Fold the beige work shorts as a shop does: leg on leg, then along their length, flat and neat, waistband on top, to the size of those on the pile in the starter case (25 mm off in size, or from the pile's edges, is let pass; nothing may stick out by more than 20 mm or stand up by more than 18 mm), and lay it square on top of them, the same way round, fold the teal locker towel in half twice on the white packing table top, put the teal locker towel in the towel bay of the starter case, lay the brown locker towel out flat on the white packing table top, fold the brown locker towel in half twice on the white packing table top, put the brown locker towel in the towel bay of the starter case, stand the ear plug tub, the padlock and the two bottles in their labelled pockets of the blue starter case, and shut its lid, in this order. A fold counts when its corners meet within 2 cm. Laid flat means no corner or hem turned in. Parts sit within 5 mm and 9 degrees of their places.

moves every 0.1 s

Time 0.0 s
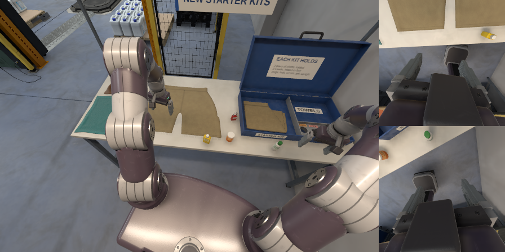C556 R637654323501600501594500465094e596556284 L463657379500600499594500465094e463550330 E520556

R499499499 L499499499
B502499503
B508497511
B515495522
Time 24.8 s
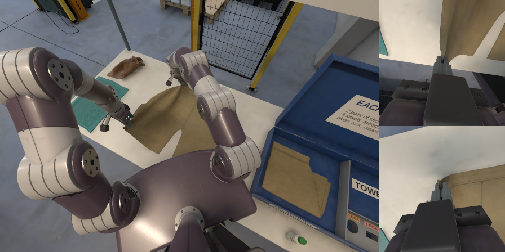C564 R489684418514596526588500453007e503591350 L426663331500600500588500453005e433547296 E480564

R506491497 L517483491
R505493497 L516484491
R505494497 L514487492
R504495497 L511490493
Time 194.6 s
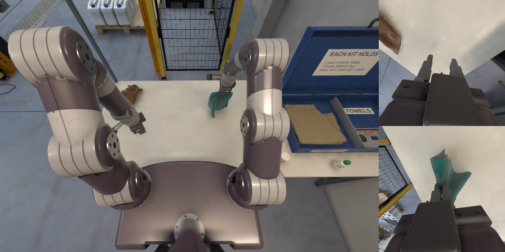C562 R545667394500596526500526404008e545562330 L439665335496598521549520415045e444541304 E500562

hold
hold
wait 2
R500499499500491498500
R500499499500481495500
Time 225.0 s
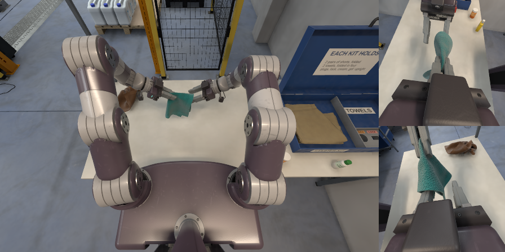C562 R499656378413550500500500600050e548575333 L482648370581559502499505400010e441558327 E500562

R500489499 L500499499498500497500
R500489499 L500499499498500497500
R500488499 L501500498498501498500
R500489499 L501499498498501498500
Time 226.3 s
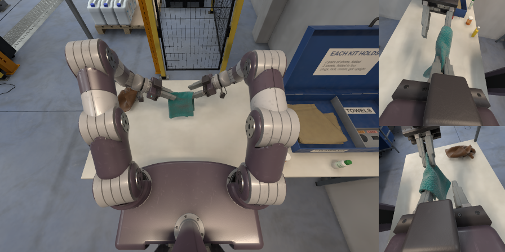C562 R499648378413550500500500600050e548570330 L482648370585553500500500400010e439562329 E500562

hold
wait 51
R507499499500500501500
R514499499500500502500 L500499498500501499500
R518499499500500503500 L501499498500501498500
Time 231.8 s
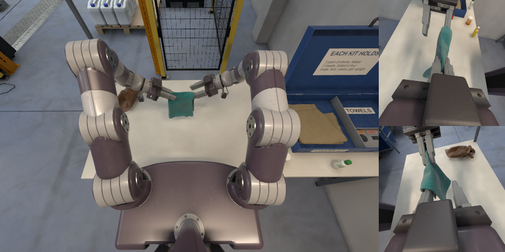C562 R502648378413549500500500600050e550570330 L482648370585552500499500400010e439562329 E500562

R518499499500500504500 L501499499500500497500
R517499499500500504500 L500498499500500497500
R516500499500500505500 L500497498499500497500
R514503498500500506500 L500497498499500497500
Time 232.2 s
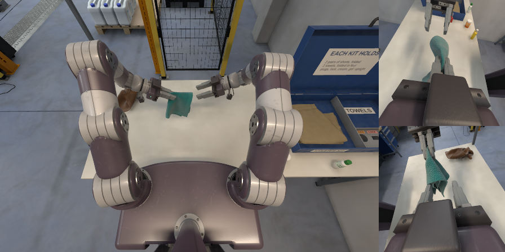C562 R510648378410543500500500600050e556573331 L482648370587549500500500400010e438563330 E500562

R511507496500500508500 L500496499500501497500
R510512496500500509500 L500496499500501496500
R509517496500501509500 L500496498500500496500
R507519495500501509500 L500494498500500496500
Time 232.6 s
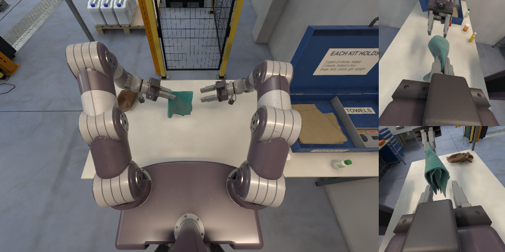C562 R514654377405532500500500600050e561582334 L482647370590544500500500400010e437564330 E500562

R506519495500500509497 L500492499499500496500
R505518497500500509500 L500491499499500497500
R503517498501500509500 L500491499500501497500
R502515499500501508500 L501490498500501497500
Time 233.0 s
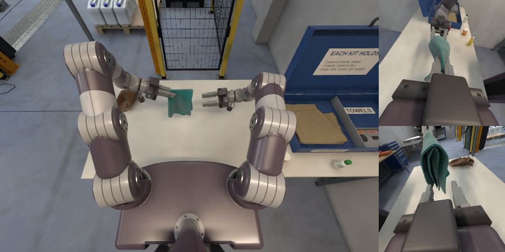C562 R516662376402518500500500600047e564596336 L482643370592540500500500400010e436564330 E500562

R502513499500501507495 L500489498500500497500
R501512499500500507500 L500489498500500497500
R500511499500500506500 L500490498499501497500
R500510499500501505500 L500491499499501497500
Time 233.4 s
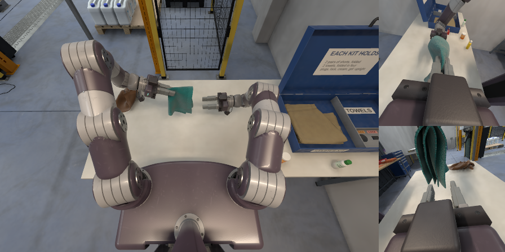C562 R517668376400508500500500600042e565608337 L482639370593536499500500400010e436563329 E500562

R500508498500501504500 L500493499
R500504498500500503500 L500495499500500499500
hold
hold
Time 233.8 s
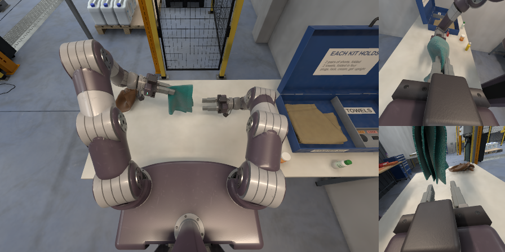C562 R517671376400503500500500600042e566613337 L482637370594534500500500400010e436562329 E500562

hold
hold
hold
hold
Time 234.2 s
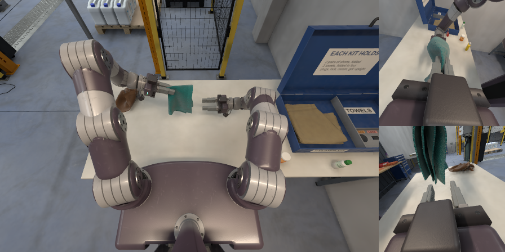C562 R517671376400503500500500600042e566613337 L482637370594534500500500400010e436562329 E500562

hold
hold
hold
hold
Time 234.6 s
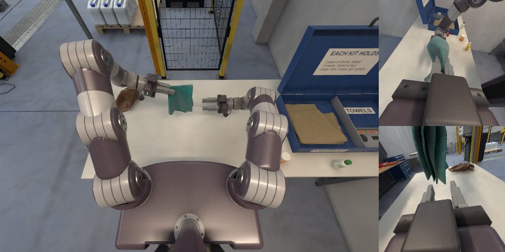C562 R517671376400503500500500600042e566613337 L482637370594534500500500400010e436562329 E500562

hold
hold
hold
hold
